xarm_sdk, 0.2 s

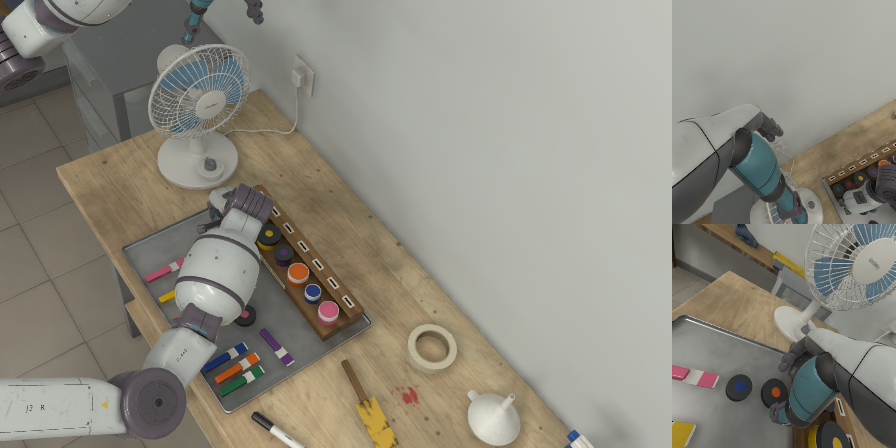R 771 23 52, 0 0 -100, 28 96 0, 57, tips 21 19 153, 34 96 155, 9 96 154. L 816 92 581, 0 0 -100, -100 0 0, 119, tips 21 14 152, 30 -130 154, 6 -130 154. Base. Camera 283 -814 1371, 44 43 -79, 79 -60 12
right.set_servo_cartesian([771.3, 22.9, 51.8, -179.9, 0.1, 163.7])
right.set_gripper_position(404)
right.move_thumb(21.3, 19.4, 153.5)
right.move_index(34.2, 96.4, 154.8)
right.move_middle(9.3, 96.3, 154.3)
left.set_servo_cartesian([816.5, 91.8, 580.9, 179.8, -0.1, -90.1])
left.set_gripper_position(850)
left.move_thumb(21.4, 13.5, 151.9)
left.move_index(29.9, -129.6, 153.6)
left.move_middle(5.8, -130.1, 154.5)
base.move(0.0, 0.0, 0.0)

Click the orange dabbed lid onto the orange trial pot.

right.set_servo_cartesian([772.1, 22.7, 34.8, -179.4, -0.3, 163.2])
right.set_gripper_position(407)
right.move_thumb(21.4, 19.5, 153.5)
right.move_index(34.2, 96.5, 154.8)
right.move_middle(9.3, 96.0, 154.2)
left.set_servo_cartesian([816.6, 91.7, 580.9, 179.8, -0.1, -90.1])
